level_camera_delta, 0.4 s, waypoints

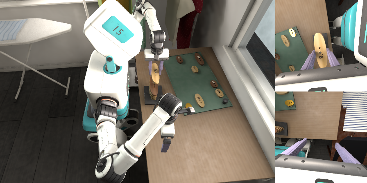R 100 774 327, 0 100 0, -2 0 -100, 128. L 91 822 748, 0 100 -1, -100 0 -3, 47. Base. Camera 1866, -1 80 59, 100 2 0

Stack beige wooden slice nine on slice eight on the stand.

R500500500 L500557500500500500487 B500500500
